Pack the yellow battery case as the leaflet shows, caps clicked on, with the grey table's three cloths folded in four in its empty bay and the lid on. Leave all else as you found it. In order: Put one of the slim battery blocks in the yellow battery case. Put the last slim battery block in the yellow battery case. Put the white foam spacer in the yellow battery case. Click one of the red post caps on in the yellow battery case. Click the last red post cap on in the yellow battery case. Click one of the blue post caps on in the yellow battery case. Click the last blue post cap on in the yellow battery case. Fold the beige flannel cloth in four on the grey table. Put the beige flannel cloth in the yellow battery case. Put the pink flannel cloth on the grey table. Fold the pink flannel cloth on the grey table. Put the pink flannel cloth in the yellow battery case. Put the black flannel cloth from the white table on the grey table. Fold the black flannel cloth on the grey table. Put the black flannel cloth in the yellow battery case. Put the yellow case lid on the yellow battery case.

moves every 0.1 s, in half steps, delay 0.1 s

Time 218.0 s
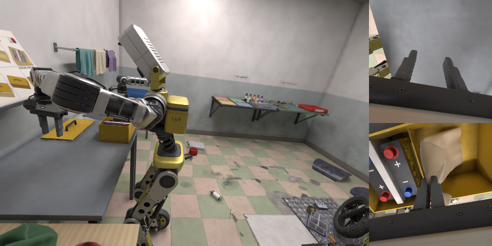C521 R398598550500600500491500600004e454550595 L382582398500600500401500513049e437525351

R504460505
R504464505
R502470504
R502474504
R501478503
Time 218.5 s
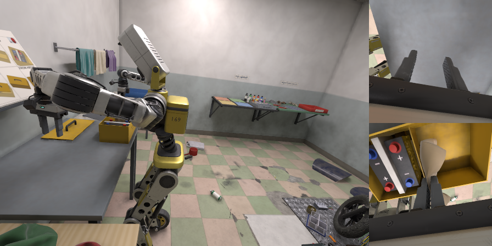C521 R399588551500600500491500600004e454549595 L382582398500600500401500513049e437525351

R502482501
R502486501
R502490501
hold
R500498500
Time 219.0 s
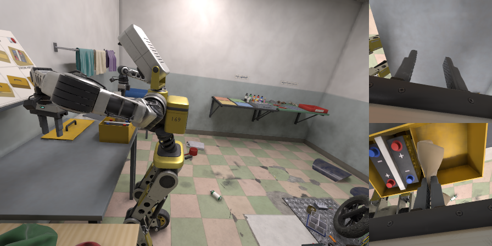C521 R399583552500600500491500600004e454548595 L382582398500600500401500513049e437525351

hold
hold
hold
hold
hold
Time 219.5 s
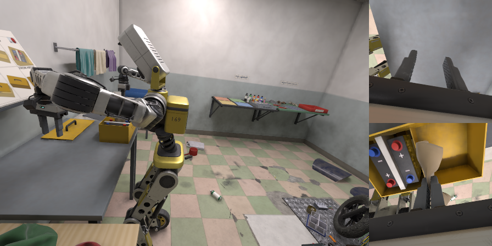C521 R399583552500600500491500600004e454548595 L382582398500600500401500513049e437525351

hold
hold
hold
hold
hold
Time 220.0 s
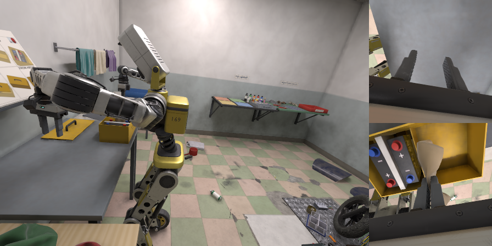C521 R399583552500600500491500600004e454548595 L382582398500600500401500513049e437525351

hold
hold
hold
hold
hold
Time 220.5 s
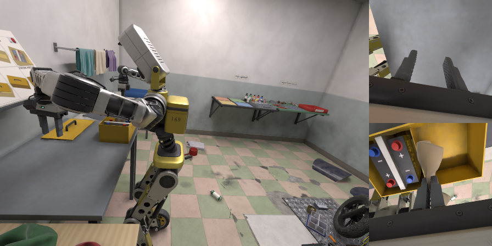C521 R399583552500600500491500600004e454548595 L382582398500600500401500513049e437525351

hold
hold
hold
hold
hold
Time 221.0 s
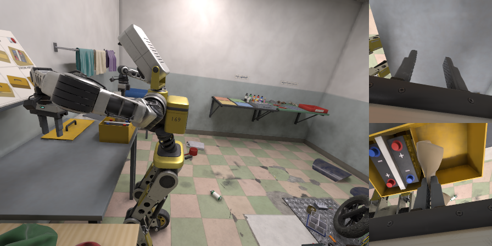C521 R399583552500600500491500600004e454548595 L382582398500600500401500513049e437525351

hold
R500502500
R500504500
R499508497
R501510496
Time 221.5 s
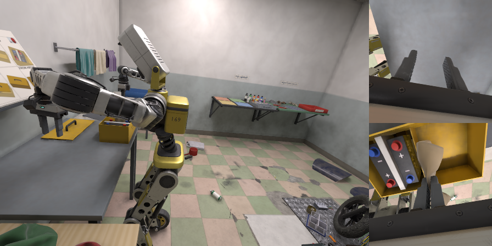C521 R399583552500600500491500600004e454548595 L382582398500600500401500513049e437525351

R502514497
R504518498
R502518504
R499516512
R497516522
